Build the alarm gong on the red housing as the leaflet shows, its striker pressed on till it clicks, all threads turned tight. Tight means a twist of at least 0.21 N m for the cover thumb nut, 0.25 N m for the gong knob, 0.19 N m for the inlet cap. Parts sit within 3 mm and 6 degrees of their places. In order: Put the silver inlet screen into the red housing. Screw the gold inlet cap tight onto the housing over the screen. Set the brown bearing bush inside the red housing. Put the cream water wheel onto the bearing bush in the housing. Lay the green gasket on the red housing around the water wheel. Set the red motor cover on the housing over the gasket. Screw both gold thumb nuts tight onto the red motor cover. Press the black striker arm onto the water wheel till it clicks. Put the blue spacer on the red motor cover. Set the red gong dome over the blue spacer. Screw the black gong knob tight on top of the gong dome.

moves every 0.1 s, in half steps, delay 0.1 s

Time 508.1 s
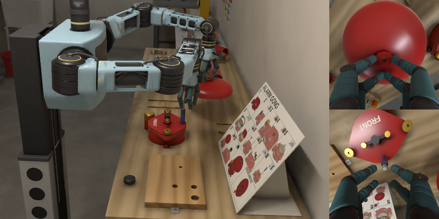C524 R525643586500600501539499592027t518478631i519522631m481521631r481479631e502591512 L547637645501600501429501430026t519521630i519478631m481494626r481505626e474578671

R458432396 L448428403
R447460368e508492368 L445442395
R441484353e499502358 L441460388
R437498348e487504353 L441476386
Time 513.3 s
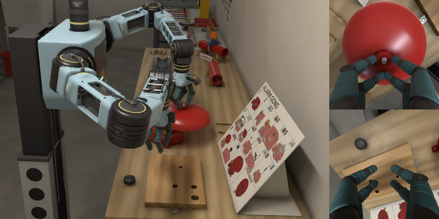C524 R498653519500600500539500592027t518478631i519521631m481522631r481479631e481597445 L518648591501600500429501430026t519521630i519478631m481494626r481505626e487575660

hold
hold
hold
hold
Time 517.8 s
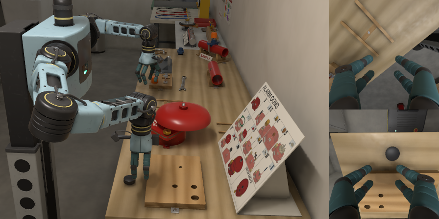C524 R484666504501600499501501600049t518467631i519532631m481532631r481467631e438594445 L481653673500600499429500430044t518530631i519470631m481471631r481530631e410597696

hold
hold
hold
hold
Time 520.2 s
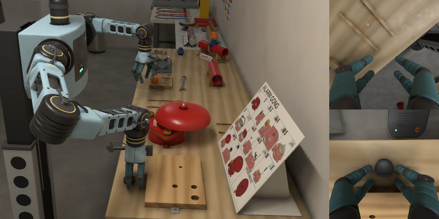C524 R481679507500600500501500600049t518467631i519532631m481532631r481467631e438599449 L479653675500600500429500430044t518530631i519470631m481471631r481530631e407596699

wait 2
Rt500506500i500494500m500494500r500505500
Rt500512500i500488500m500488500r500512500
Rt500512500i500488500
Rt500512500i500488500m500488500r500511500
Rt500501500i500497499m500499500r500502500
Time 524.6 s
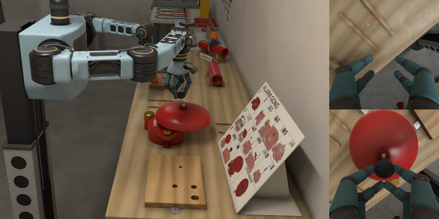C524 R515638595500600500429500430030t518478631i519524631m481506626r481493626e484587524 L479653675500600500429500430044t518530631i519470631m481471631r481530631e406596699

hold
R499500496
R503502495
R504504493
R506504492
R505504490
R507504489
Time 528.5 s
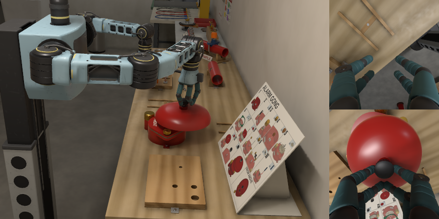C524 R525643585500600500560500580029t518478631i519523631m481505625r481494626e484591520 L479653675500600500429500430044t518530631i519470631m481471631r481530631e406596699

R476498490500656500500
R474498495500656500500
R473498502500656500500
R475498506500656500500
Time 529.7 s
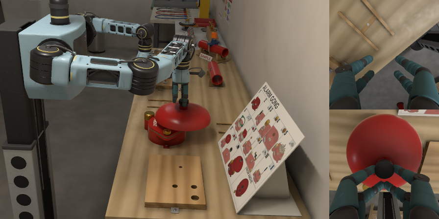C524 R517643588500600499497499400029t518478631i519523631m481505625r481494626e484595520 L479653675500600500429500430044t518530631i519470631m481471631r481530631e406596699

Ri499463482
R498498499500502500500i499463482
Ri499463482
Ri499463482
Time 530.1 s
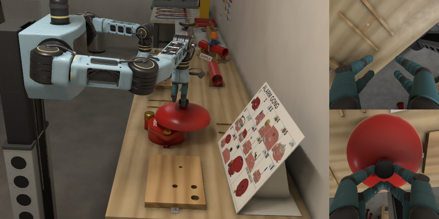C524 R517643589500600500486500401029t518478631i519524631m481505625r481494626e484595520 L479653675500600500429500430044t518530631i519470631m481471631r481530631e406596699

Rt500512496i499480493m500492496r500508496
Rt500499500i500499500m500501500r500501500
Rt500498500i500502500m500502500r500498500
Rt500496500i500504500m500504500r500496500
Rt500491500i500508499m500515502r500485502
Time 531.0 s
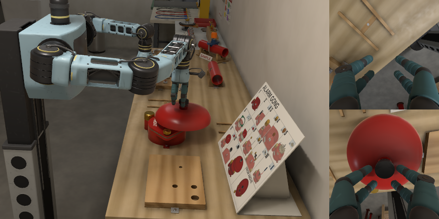C524 R517643589500600500486500401048t518469631i519533631m481524630r481475630e484595520 L479653675500600500429500430044t518530631i519470631m481471631r481530631e406596699

R499498484500426500500m500504501r500496501
R501498477500380500500
R505498474500354500500m500502500
R510498476500342500500r500499500e501488483
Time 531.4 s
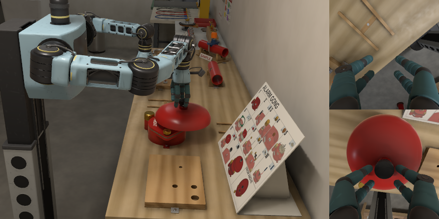C524 R517643587500600500527500404045t519469631i519531631m481529631r481470631e484595519 L479653675500600500429500430044t518530631i519470631m481471631r481530631e406596699

R515498479500340500500m500501500e501488489
R518498484500338500500e500486494
R521498487500338500500e501490502
R523498493500338500500e501488510
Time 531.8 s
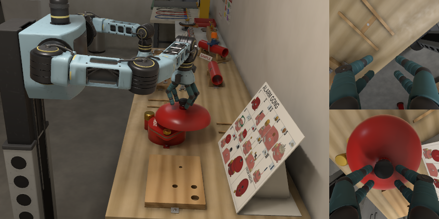C524 R520643584500600500591500460045t519469631i519531631m481530631r481470631e484594516 L479653675500600500429500430044t518530631i519470631m481471631r481530631e406596699

R523498499500338500500e499492517
R520500504500338500500e498492520
R520498511500338500500e499488530
R515500514500338500500
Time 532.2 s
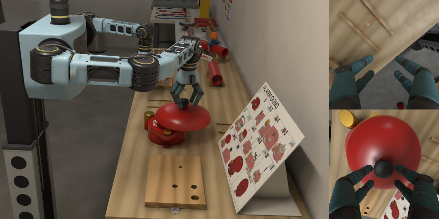C524 R524643584500600500589500546045t519469631i519531631m481530631r481470631e484592518 L479653675500600500429500430044t518530631i519470631m481471631r481530631e406596699

R512498519500338500500
R506498521500338500500
R503498522500338500500
R496498522502338499500e495494526
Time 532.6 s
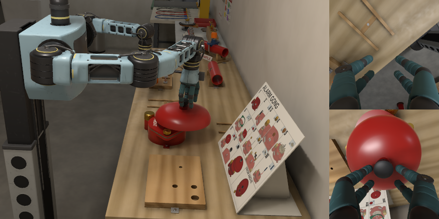C524 R526643587500600500519500598045t519469631i519531631m481530631r481470631e484591523 L479653675500600500429500430044t518530631i519470631m481471631r481530631e406597699

R490500522502338499500e497494524
R485500519500338500500e495494518
R480500517500338500500e498496513 Le500504500
R477498513500338500500e498496507
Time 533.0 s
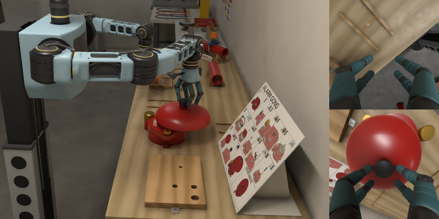C524 R525643591500600500435500576045t519469631i519531631m481530631r481470631e483590526 L479653675500600500429500430044t518530631i519470631m481471631r481530631e406596699

R475498508500338500500e499498498
R473498502500338500500e502496493
R474498495500338500500 Le502496501
R474498491500340500500
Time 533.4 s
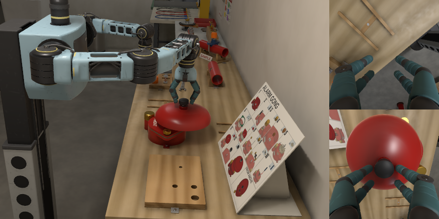C524 R521643593500600500400500497045t519469631i519531631m481530631r481470631e484590526 L479653675500600500429500430044t518530631i519470631m481471631r481530631e406597699

R475498487502340499500
R479500485500366500500
R486500488500412500500
hold
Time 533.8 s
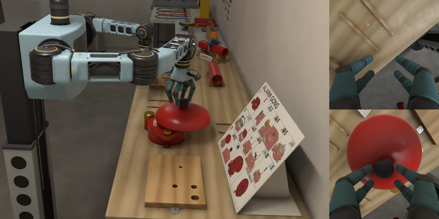C524 R518643591500600500435500424045t519469631i519531631m481530631r481470631e484589522 L479653675500600500429500430044t518530631i519470631m481471631r481530631e406596699

hold
hold
hold
Rt500505500i500494500m500494500r500506500
Rt500512500i500488500m500488500r500512500
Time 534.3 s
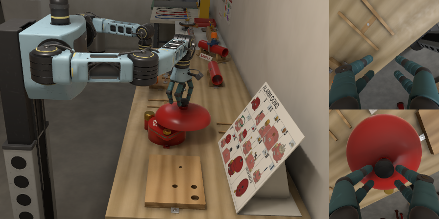C524 R518643591500600500444500417045t519469631i519531631m481530631r481470631e484590522 L479653675500600500429500430044t518530631i519470631m481471631r481530631e406596699

Ri500488500m500488500r500512500
Rt500508500m500489500r500511500
Rt500507497i500487495m500491496r500510496
Rt500516494i500474489m500481491r500520490
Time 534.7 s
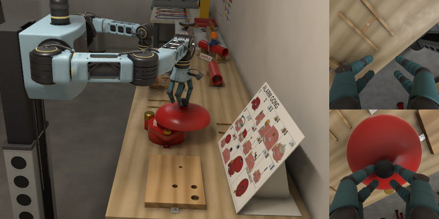C524 R518643591500600500444500417033t519476632i519525632m481519631r481482631e484590522 L479653675500600500429500430044t518530631i519470631m481471631r481530631e406596699

R498500499500508500500t500523490i500464482m500474485r500526484
R503498503500550500500i500466483m500480488r500520488
R509498510500598500500t500525490i500463482m500483491r500517491
R516496510502636499500r500516491
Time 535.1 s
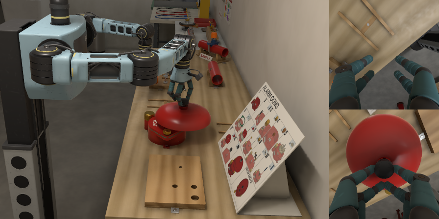C524 R518643591500600500439500421030t519477630i519523631m481506625r481495625e484590522 L479653675500600500429500430044t518530631i519470631m481471631r481530631e406596699

R519498509502654499500e497496526
R522498504500658500500e495496525
R522498497500660500500
R522498491499662498500
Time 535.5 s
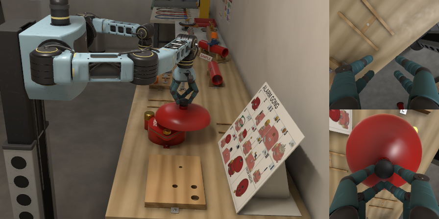C524 R521643593500600500401500487030t519478630i519523631m481506626r481495625e484590526 L479653675499600500429500430044t518530631i519470631m481471631r481530631e406597699

R521498487499662498500
R518498482499662498500
R515498479500662500500e501496498
R510498476500662500500
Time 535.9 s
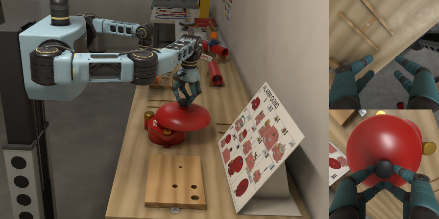C524 R525643591500600500428500569030t519478630i519523631m481506626r481495625e483591527 L479653675500600500429500430044t518530631i519470631m481471631r481530631e406597699

R503498474500660500500
R498498473500660500500
R492498473500662500500
R486498475500662500500e505504474
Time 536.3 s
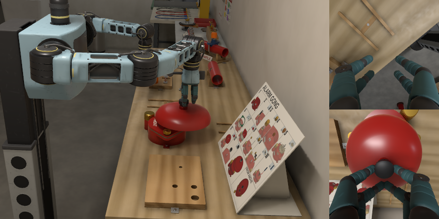C524 R526643588500600500508500600029t519478631i519523631m481506626r481495625e484591523 L479653675500600500429500430044t518530631i519470631m481471631r481530631e406596699

R483496478500662500500
R478496484500662500500
R475498487500662500500
R475498493500662500500e499508484
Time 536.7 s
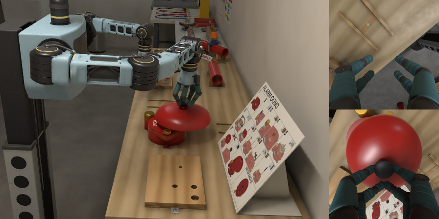C524 R524643584500600500583500556029t519477631i519523631m481506626r481495625e484592518 L479653675500600500429500430044t518530631i519470631m481471631r481530631e406596699

R472498498500662500500e499508490
R474498504501662502500e499506496
R475498508501662502500e501504504
R479498513502662499500
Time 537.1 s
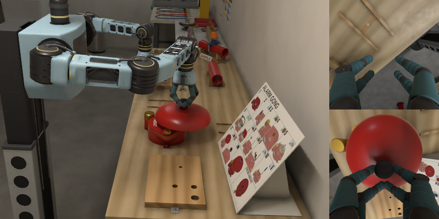C524 R520643584500600500595500470029t519478631i519523631m481506626r481495625e484594516 L479653675500600500429500430044t518530631i519470631m481471631r481530631e406596699

R482498518500662500500
R487496521500662500500
R492498521500654500500
R494498516500612500500
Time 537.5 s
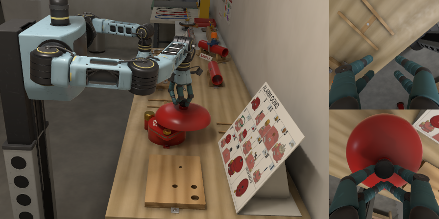C524 R517644587500600500537500407029t519478630i519523631m481506626r481495625e484595518 L479653675500600500429500430044t518530631i519470631m481471631r481530631e406597699

R496498507502564499500
hold
hold
hold
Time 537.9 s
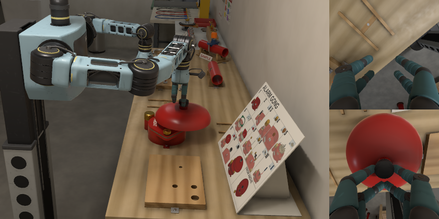C524 R517644589500600500488500401029t519478630i519523631m481506626r481495625e484596520 L479653675500600500429500430044t518530631i519470631m481471631r481530631e406597699

hold
Rt500513496i500480493m500491495r500509495
Rt499500500i500499500m500499500r500499500
Rt500498500i500502500m500502500r500498500
Rt500496500i500504500m500504500r500496500
Rt500492500i500508500m500516503r500485503
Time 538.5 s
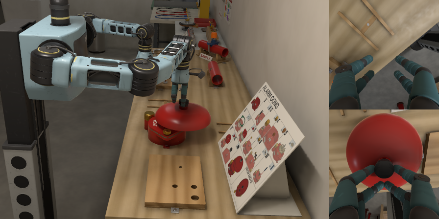C524 R517643589500600500488500401034t519475631i519526631m481507626r481493626e484596520 L479653675500600500429500430044t518530631i519470631m481471631r481530631e406597699

Rt500491500i500508500m500518504r500482504
Rt500497500i500503500m500517504r500483504
Rm500511502r500488502
R498498494500474500500m500507501r500493501
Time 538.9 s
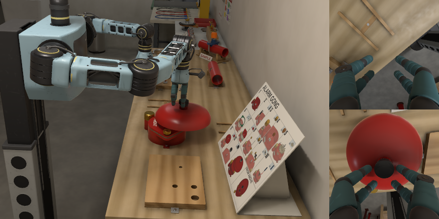C524 R517643589500600500488500401048t519468631i519532631m481525630r481476630e484596519 L479653675500600500429500430044t518530631i519470631m481471631r481530631e406597699

R500498485500426500500i500499500r500496501e502488491
R502498479499380498500
R507498475499354498500
R510500476500344500500r500499500
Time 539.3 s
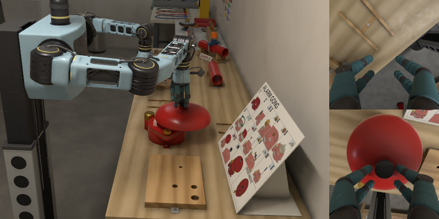C524 R517643587500600500528500404046t519469631i519531631m481529631r481470631e484595518 L479653675500600500429500430044t518530631i519470631m481471631r481530631e406596699

R515500479500340500500m500501500
R518498484500338500500e501488498
R521498487500338500500e501488504
R523498493500338500500e502484512
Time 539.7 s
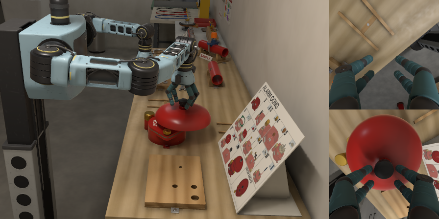C524 R520643584500600500592500461046t519469631i519531631m481530631r481470631e484594516 L479653675500600500429500430044t518530631i519470631m481471631r481530631e406596699

R523498499500338500500
R522498504500338500500
R520498511500338500500
R515498516500338500500
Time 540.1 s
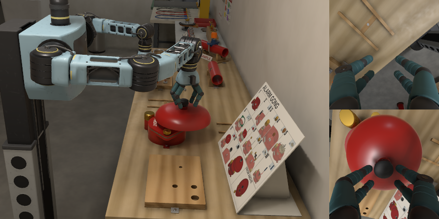C524 R524643584500600500588500548046t519469631i519531631m481530631r481470631e484592518 L479653675500600500429500430044t518530631i519470631m481471631r481530631e406597699

R512498519502338499500e495492531
R506498521502338499500e495490531
R503500522502338499500e497488530 Le502500499
R496500522499338498500
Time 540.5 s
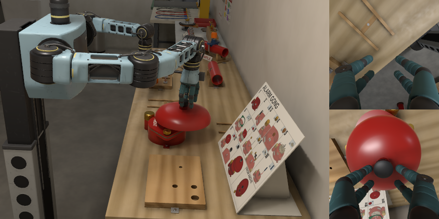C524 R526643588499600500517500598046t519469631i519531631m481530631r481470631e484591523 L479653675500600500429500430044t518530631i519470631m481471631r481530631e406596699

R490500522499338498500
R485498519499338498500
R480498517500338500500
R476498511500338500500e500494506
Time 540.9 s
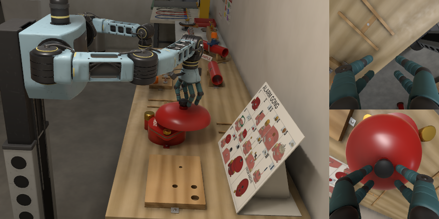C524 R525643591500600500434500575046t519469631i519531631m481530631r481470631e483590526 L479653675500600500429500430044t518530631i519470631m481471631r481530631e406597699

R473498506500338500500
R473498502500338500500
R472498496500338500500
R474500491500338500500e502500480
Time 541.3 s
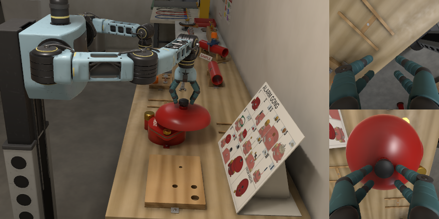C524 R521643593500600500400500495046t519469631i519531631m481530631r481470631e484590526 L479653675500600500429500430044t518530631i519470631m481471631r481530631e406597699

R476500484500338500500e503498474
R481498485500366500500e504496480
R486498488501414502500 Le502496501
R492498494501458502500
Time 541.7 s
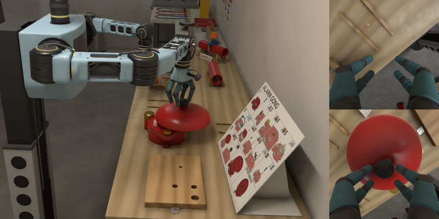C524 R518643591501600500436500423046t519469631i519531631m481530631r481470631e484590522 L479653675500600500429500430044t518530631i519470631m481471631r481530631e406596699

R497498497
R497500497500496500500
hold
hold
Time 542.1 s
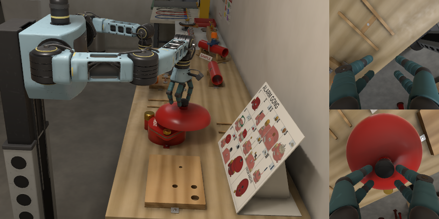C524 R518643591500600500446500416046t519469631i519531631m481530631r481470631e484589522 L479653675500600500429500430044t518530631i519470631m481471631r481530631e406596699

Rt500506500i500494499m500495500r500506500
Rt500512500i500488499m500489500r500512500
Rt500512500i500488500m500489500
Rt500506500i500488500m500489500r500511500
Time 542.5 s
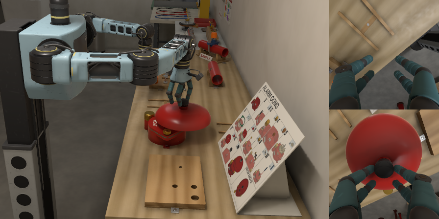C524 R518643591500600500446500416033t519476631i519525631m481524631r481477631e484589521 L479653675500600500429500430044t518530631i519470631m481471631r481530631e406596699

Rt500504498i500493498m500496498r500505498
Rt500513495i500479492m500485494r500515494
Rt500522490i500468484m500475487r500525486
Rt500524490i500466483m500475487r500524486
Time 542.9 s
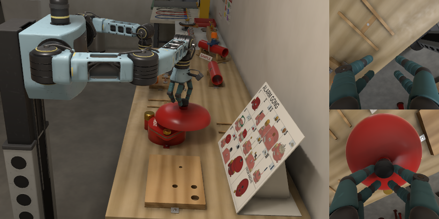C524 R518643591500600500446500416030t519477631i519523631m481512628r481489628e484589521 L479653675500600500429500430044t518530631i519470631m481471631r481530631e406596699

R500498500500508500500t500526490i500464482m500482490r500518490
R503496503500550500500t500525490m500484491r500516491
R509496508500598500500
R516496510499636498500
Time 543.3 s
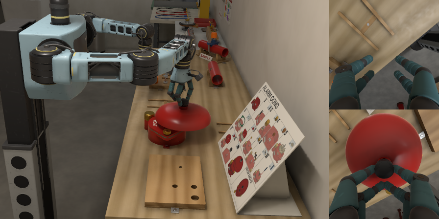C524 R518644591499600500435499424029t518478630i519523631m481506625r481495625e484589522 L479653675500600500429500430044t518530631i519470631m481471631r481530631e406596699

R519496509499654498500
R522496504499660498500
R522496497501662498500e496500516
R522496491499662498500e498496513 Le500504500
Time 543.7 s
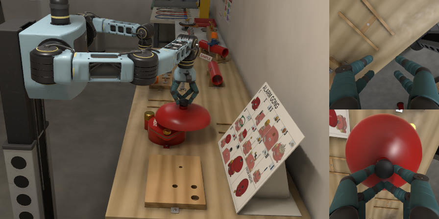C524 R522644593499600500400499497029t518478630i519523631m481506625r481495625e484591526 L479653675500600500429500430044t518530631i519470631m481471631r481530631e406596699

R521496487499662498500e498494507
R518496482500662500500e501496504
R515496479500662500500
R509496474500662500500
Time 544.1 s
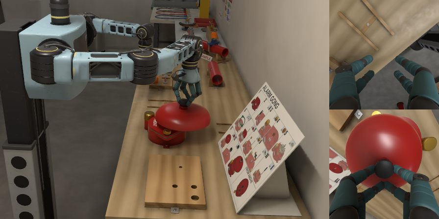C524 R525644591500600500435500576029t518478630i519523631m481506625r481495625e483590527 L479653675500600500429500430044t518530631i519470631m481471631r481530631e406597699

R503496474500662500500
R498496473500662500500
R492496473498662501500e504500478
R486496475498662501500 Le502492501
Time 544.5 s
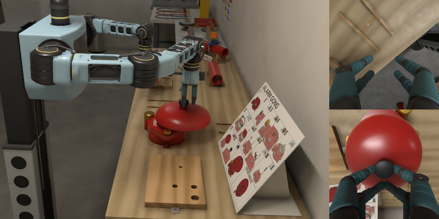C524 R526644587500600500519500598029t518478630i519523631m481506625r481495625e484591523 L479653675500600500429500430044t518530631i519470631m481471631r481530631e406597699

R481496479498662501500
R478496484500662500500
R475496487500662500500
R473496494502662499500
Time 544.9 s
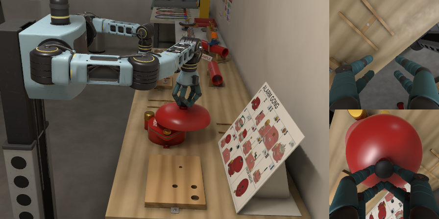C524 R524644584500600500588500547029t518478630i519523631m481506625r481495625e484591518 L479653675500600500429500430044t518530631i519470631m481471631r481530631e406597699

R472496498501662502500
R474496504502662501500
R476496509502664501500e498510501
R479496515500664500500e499504511
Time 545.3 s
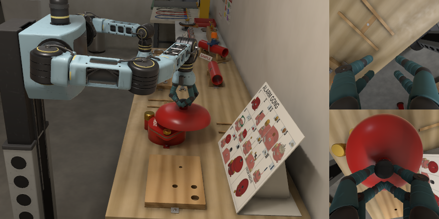C524 R520644584500600500592500461029t518478630i519523631m481506625r481495625e484594516 L479653675500600500429500430044t518530631i519470631m481471631r481530631e406596699

R482496518500664500500e498504515
R487496521500662500500e498506521
R492496521502654499500e498506521
R494496516502612499500
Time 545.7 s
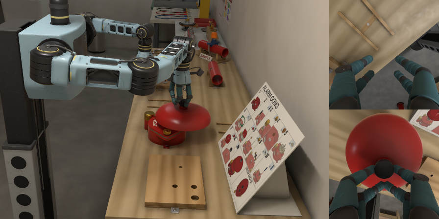C524 R517644587500600499526499403029t518478630i519523631m481506625r481495625e484595518 L479653675500600500429500430044t518530631i519470631m481471631r481530631e406597699

R496496507502564499500
hold
R498496499
hold
